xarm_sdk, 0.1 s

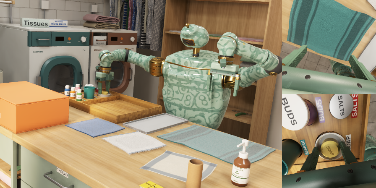R 292 -498 54, 2 0 -100, -99 13 -2, 53. L 516 298 234, 1 1 -100, -4 -100 -1, 110. Base. Camera 2023 753 545, -85 -48 -22, -51 86 8
right.set_servo_cartesian([291.7, -498.1, 53.8, -178.9, 0.1, -97.6])
right.set_gripper_position(413)
left.set_servo_cartesian([515.8, 297.7, 234.1, -179.7, -0.6, -2.3])
left.set_gripper_position(850)
base.move(0.0, 0.0, 0.0)

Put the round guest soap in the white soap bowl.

right.set_servo_cartesian([290.4, -498.3, 50.7, -179.5, 0.3, -97.7])
right.set_gripper_position(416)
left.set_servo_cartesian([516.0, 297.0, 234.2, -179.7, -0.6, -2.3])
